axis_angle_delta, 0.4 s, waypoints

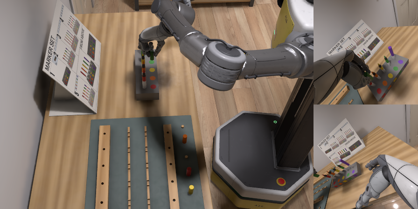R 526 -187 139, -2 90 -43, 91 -16 -38, 104, tips 9 -10 133, 25 112 135, 6 113 135, -11 113 131. L 606 119 208, -1 0 -100, -99 15 1, 7, tips 17 -38 134, 26 -62 135, 7 -60 135, -11 -47 60. Base. Camera 460 1104 1145, 8 -62 -78, -99 -13 0

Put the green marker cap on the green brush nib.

right position: 0.0 0.0 0.0; index: 0.0 0.0 0.0; middle: 0.0 0.0 0.0; ring: 0.0 0.0 0.0
left position: 4.7 -8.9 -0.4; rotation: -0.08 -0.23 -0.97 2.2; gripper: 0.0; thumb: 0.0 -1.0 -0.3; index: -0.1 0.5 -0.2; middle: 0.0 0.5 -0.2; ring: 0.0 0.0 0.0
base: 0.0 0.0 0.0
